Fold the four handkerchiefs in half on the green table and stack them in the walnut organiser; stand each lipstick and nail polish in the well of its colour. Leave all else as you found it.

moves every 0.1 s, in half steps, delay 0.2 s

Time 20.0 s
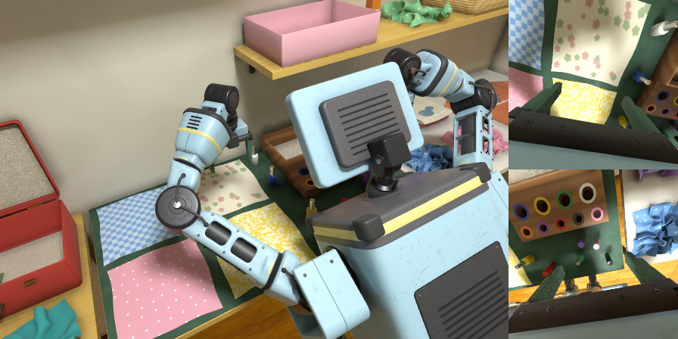C539 R590641460501600500589500546110e655623476 L472650444500600499589500546110e449629379

hold
B497502500
B488509500
B476517500
B466524500
B460529500
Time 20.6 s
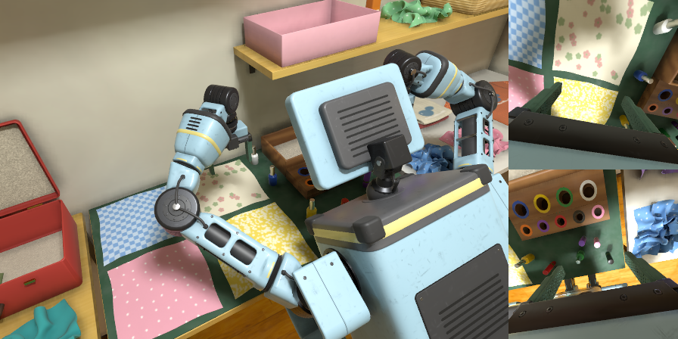C539 R589642455501600499589500546110e654623470 L471650439500600499589500546110e448629374

B459530500
B462528501
B469523501
B478516500
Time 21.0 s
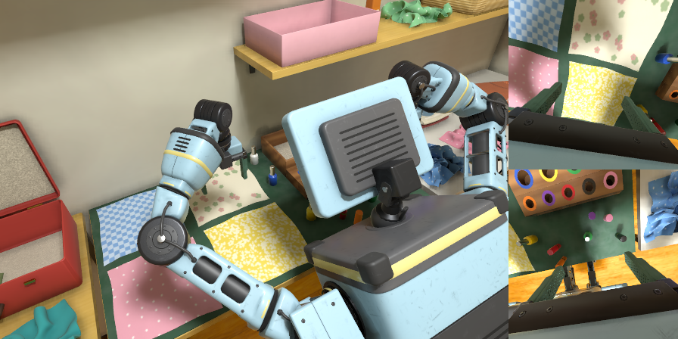C539 R585641433501600500589500546110e651623449 L468649417500600499589500546110e445629352

B490507500
B498503500
B500506500
B498514500
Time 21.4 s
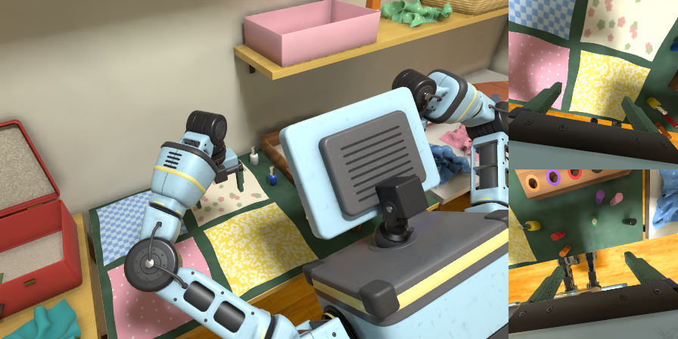C539 R584641426501600500589500546110e650623441 L466649409500600499589500546110e443629345

B496521500
B495526500
B495530500
B494533500
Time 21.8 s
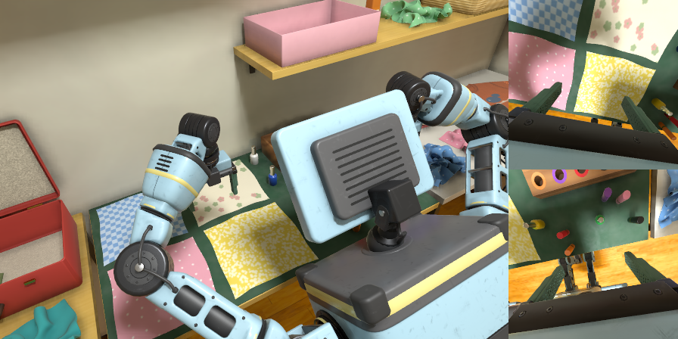C539 R578641421501600500589500546110e643623437 L460650405500600499589500546110e437629340

B493535500
B493535500
B494534500
B494533500
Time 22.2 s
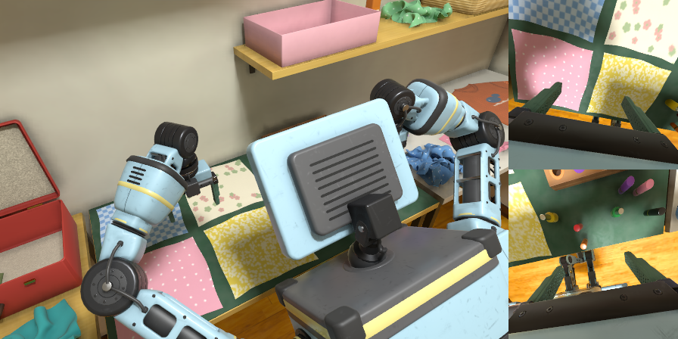C539 R566641412501600500589500546110e631623428 L448650395500600499589500546110e425629331

B494530500
B495526500
B496521500
B498515500
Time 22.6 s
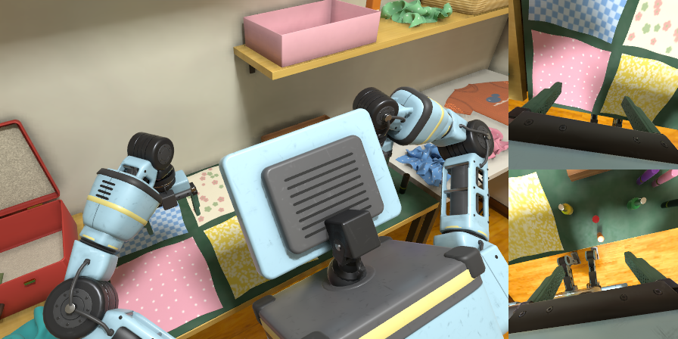C539 R555641403501600500589499546110e621623419 L437650387500600499589500546110e415629323

B499509500
hold
hold
hold
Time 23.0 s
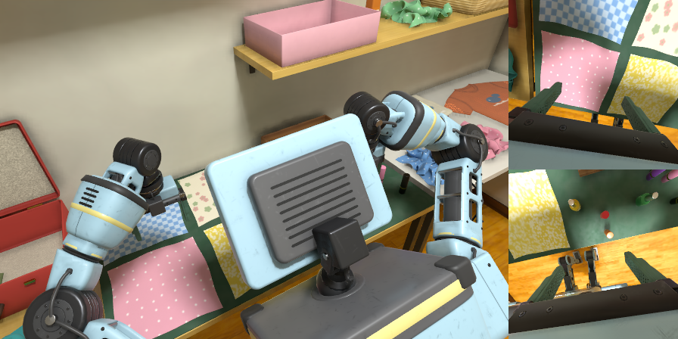C539 R551641401501600500589499546110e617623417 L434650385500600499589500546110e411629320

R500494500 L500494500
R499484497e502484496 L499482497e503484497
R502470496e503468493 L502468496e504468495
R502458496502500501500e504456491 L503456497502500501500e507456494
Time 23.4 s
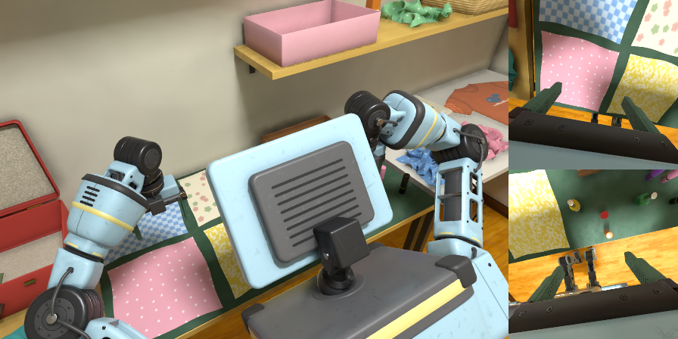C539 R552640401501600500589499546110e617621416 L434648385500600499589500546110e411627320

R501450498e502454492 L500450500e510454498
R500444500e498452490 L499446502e512452499
R499454502e502458492 L500456500e510458498
R500462500e502462492 L500460500e506462496
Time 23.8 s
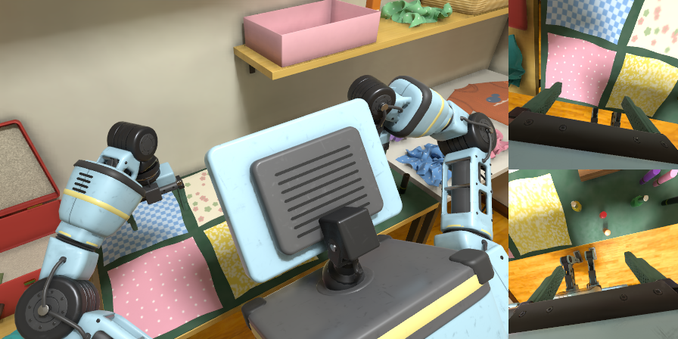C539 R552629400500600500589499546110e617611414 L434637384500600500589500546110e413617319

R500466500e502464495 L500464500e505464498
R500462500e503460493 L500462500e506460496
R499462502e503460493 L500462500e506460496
R499460502e501460494 L500460500e507460499
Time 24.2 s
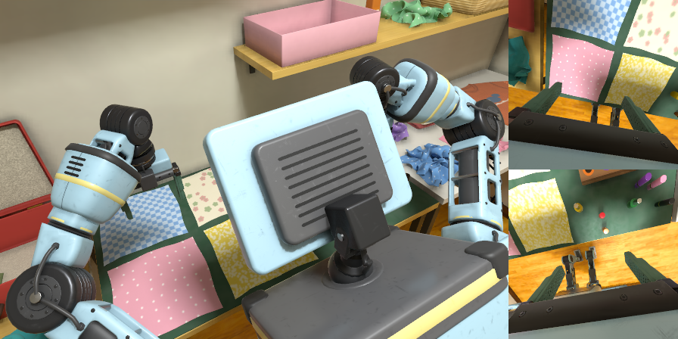C539 R552620400500600500589499546110e618603413 L434628384500600500589500546110e415609319

R500458500e501460494 L499460502e507460499
R500462500e501460494 L499462502e505460498
R499460502e502458492 L500460500e507458499
R499462502e501460494 L500464500e505462498
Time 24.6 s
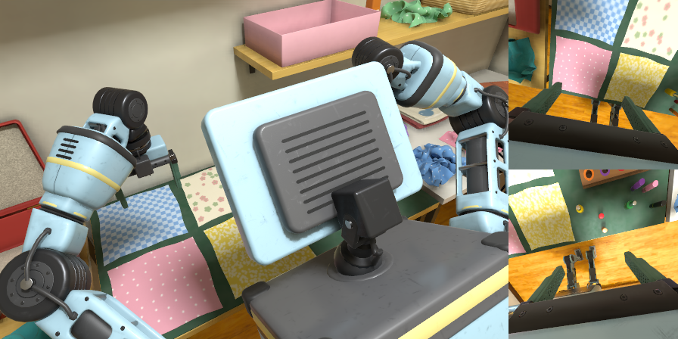C539 R552612401500600500589499546110e618594411 L434620384500600500589500546110e416600318

R500466500e502462495 L499468502e505462498
R499474502e504466495 L499474502e503464497
R499484502498500499500e503478497 L499484502498500499500e501478498
R499496502 L499496502
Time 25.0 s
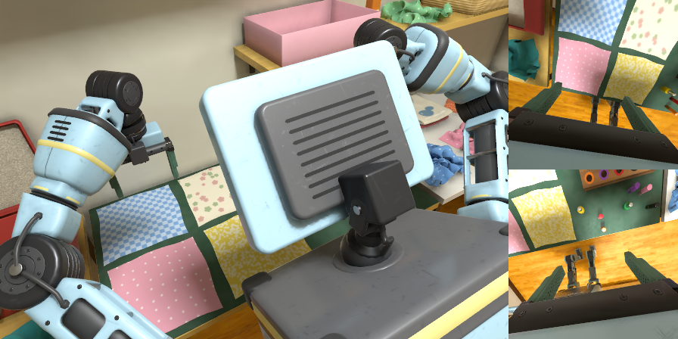C539 R552604401500600500589499546110e619586410 L434613385500600500589500546110e418592318

hold
hold
hold
hold
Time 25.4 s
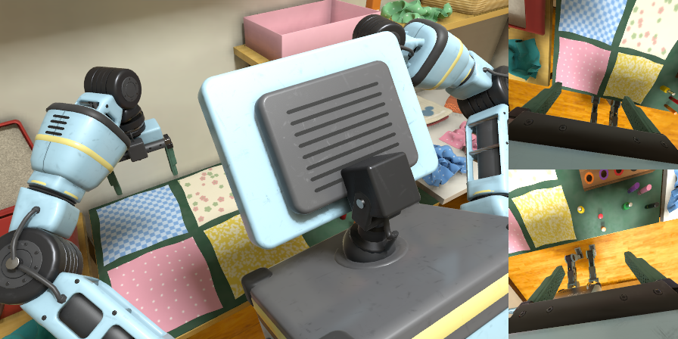C539 R552604401501600499589499546110e619585410 L434612385500600499589500546110e418591318

R496498500500502500500 L502500501500502500500
R490500502500506500496 L504500502500506500496e502494496
R483504503500512500500 L510502502500512500500e503492497
R478506505502518501496 L514504504502518501496
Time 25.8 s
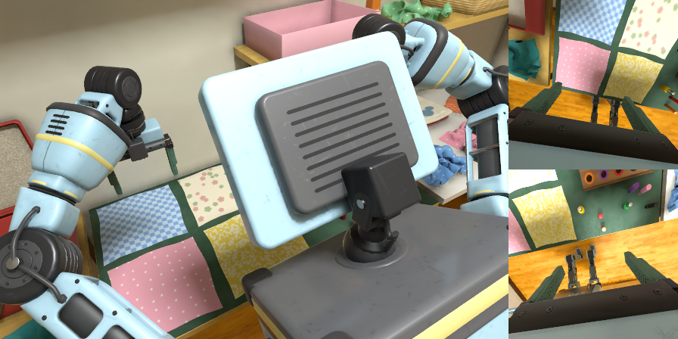C539 R551604401501600499590499544106e618585410 L434612385500600499590500544106e418591318

R470510508502524501500 L517508506502524501500
R462514511499528502495 L521512507500528500495
R459522512499530502500 L523518508500530500500e504498506
R460526510500530500495 L524522509500530500495e503494499
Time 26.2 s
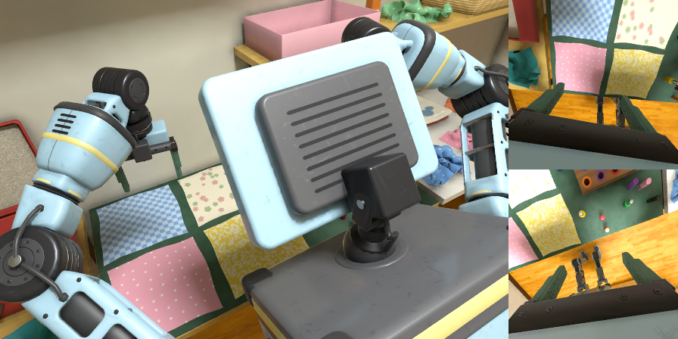C539 R544606403500600500596500528097e613584411 L438614386500600499596500529097e418591319

R461528509500530500500 L525522507500530500500e502498501
R463532509500530500495 L524526505500532500495
R465538510502532501500 L523532506500532500500
R465538510501532503496 L523536506500530500495
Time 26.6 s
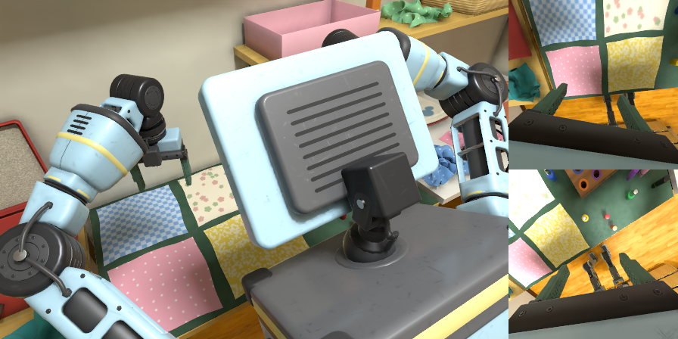C539 R536613405501600500600499506087e608584412 L443619387500600499600500506087e419591320

R467542509499530502500e482506505 L525538507502530501500
R470544508500530500495e483504503 L523538506502530501496
R470548508500530500500 L523540506500532500500
R470550508501530503495 L523544506500532500495
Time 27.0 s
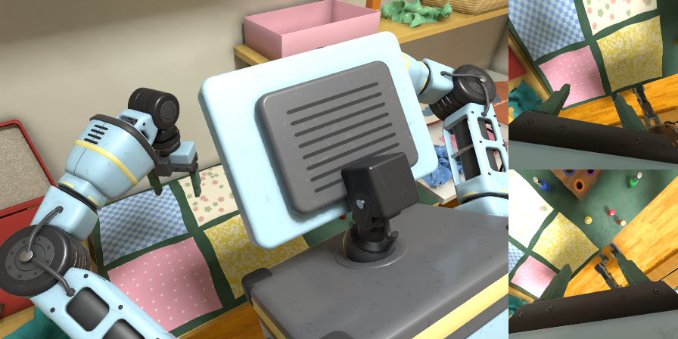C539 R530621407500600500599500485078e604585413 L448626389499600500599501485078e418594321

R472552509501530503500 L525546507500530500500
R473552507500530500495 L526548505500530500495e498518508
R474554508500532500500 L524550505500530500500
R476556509500532500496 L523550504500530500495
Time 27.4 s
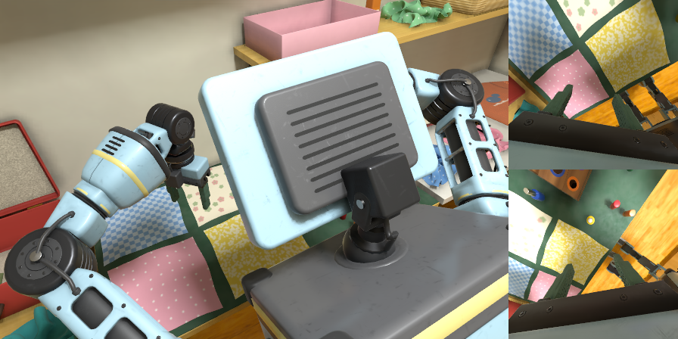C539 R523633409500600500592500460068e599588415 L454637390500600500592500460068e418600324

R477558507500530500500e484514506 L523552506501530498500
R479558508499530502496e484514506 L524552505500530500497
R480560506499530502500 L524554505500530500500
R482562505502530501500 L524554505500532500500
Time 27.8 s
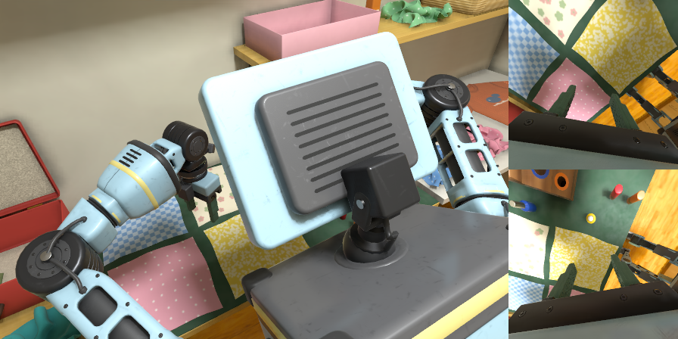C539 R518644410500600500582500442060e595591416 L459647391500600500582500443060e418604326

R482568505500530500500 L524562505500532500500
R484574506500530500500 L524568505500530500500
R486584507500530500500e490520507 L523576504500528500500e503532512
R486584507499528502500e481530507 L523578504502528501500
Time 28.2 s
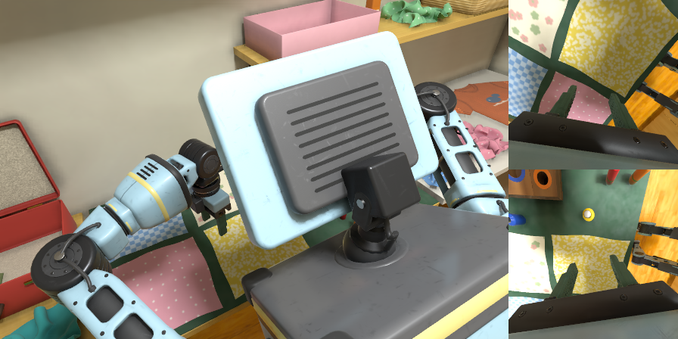C539 R514660412500600500564500423060e590598418 L465662392500600500564500423060e418612330

R489574504500524500500 L522570501502524501500
R492562503500520500500 L517556501500520500500
R494540504502514501500 L508536502500514500500
R497524501502508501500 L506522501500508500500
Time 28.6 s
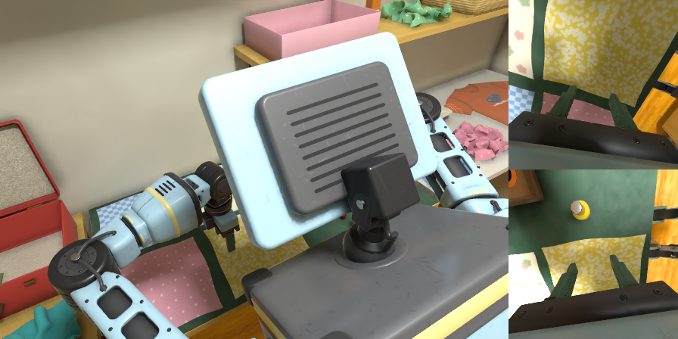C539 R512677413500600500549500413060e586604420 L469677392500600500549500413060e420619333

R500512500 L504510500
L500504500
hold
hold
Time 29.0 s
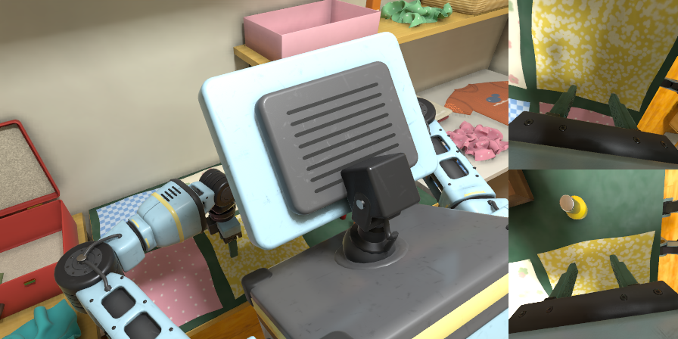C539 R511680413500600501546501411060e586606420 L470680392500600500545500411060e420621334

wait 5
R498502499 L498502499
R499506497 L499506497
R500510496 L500510496
R500512496497500501500 L502510496
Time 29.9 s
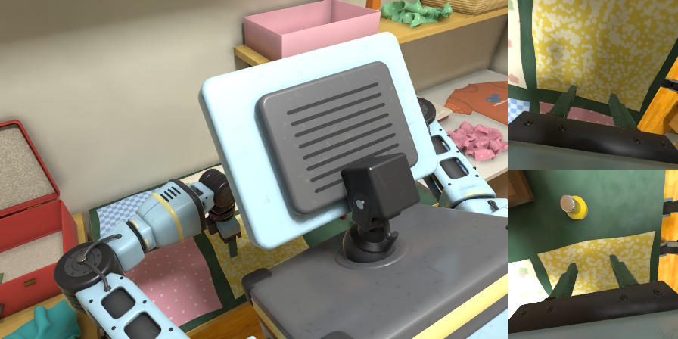C539 R511680413500600501546501411060e586606420 L469680392500600500546500411060e420621333

R500512496 L502510496
R499512497 L502512496
R499512497 L500512496
R501512498 L499510497
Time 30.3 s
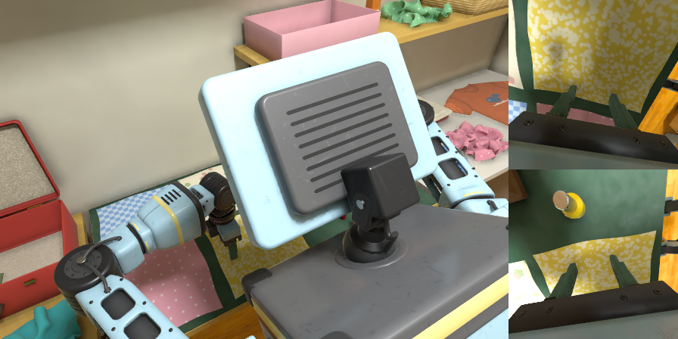C539 R511683412500600500546500411060e585608421 L470683391500600500546500411060e419623333

R501510498 L498510499
R500510500 L500512500
R500512500 L500512500
R500512500 L500512500
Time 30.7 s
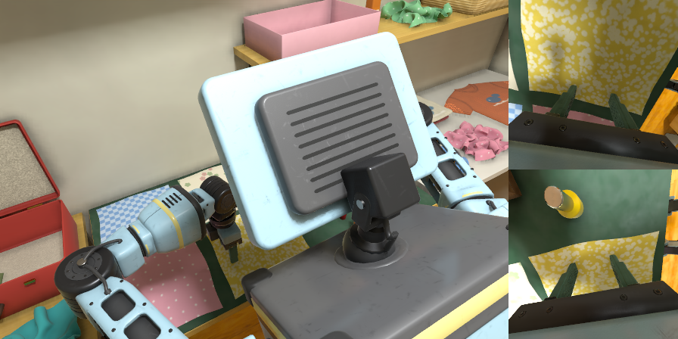C539 R511685411500600500546500411060e585609421 L470685391500600500546500411060e419624333

R500512500 L500512500
R500512500 L500512500e500498500
R500512500 L500510500
R500512500 L500510500
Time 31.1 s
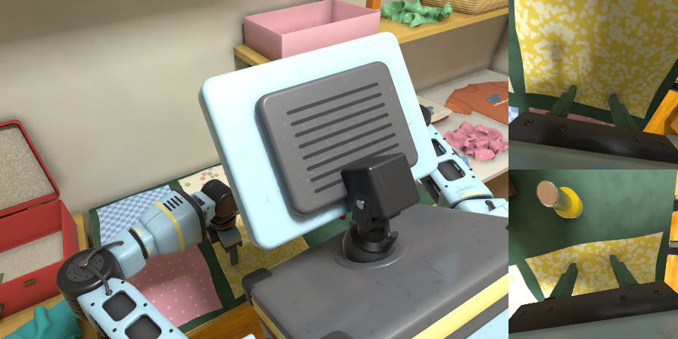C539 R511688411500600500546500411060e585610421 L470688391500600500546500411060e419625333

R500512500 L500512500
R500510500 L500512500
R500500500 L500500500
hold
